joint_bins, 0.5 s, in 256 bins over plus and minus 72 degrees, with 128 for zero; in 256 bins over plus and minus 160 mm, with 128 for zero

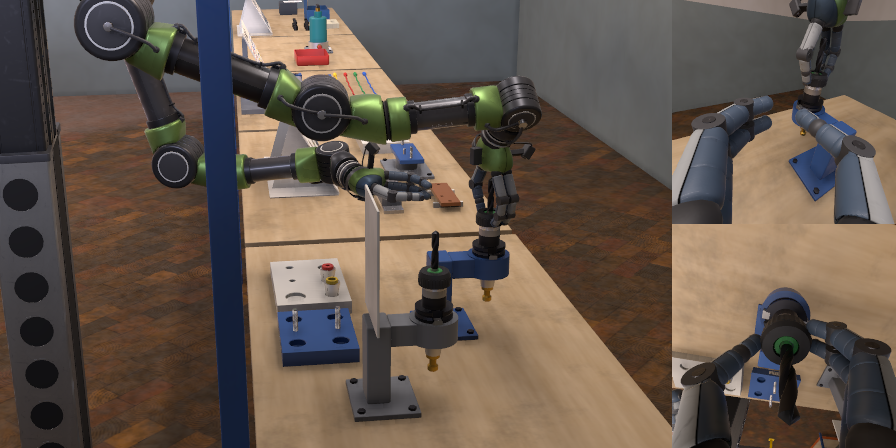R joints 8 60 36 39 -109 76, 748 -252 1029, 0 0 -100, 25 -97 0, 45, tips 0 -30 145, 12 31 146, -12 32 146. L joints -18 10 88 80 -58 14, 650 -104 1030, 82 -57 -9, -57 -82 -2, 24, tips 0 21 145, 12 -20 146, -12 -20 147. Torso joints 667. Base. Camera 152 -1965 1640, 16 93 -33, 98 -18 -1

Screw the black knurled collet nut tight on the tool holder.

126 102 178 109 171 224 57 128 127 129 128 129 128 128 128 129 128 128 128 128 128 128 48 128 128 128 128 128 128 128 128 128 128 128 128 128
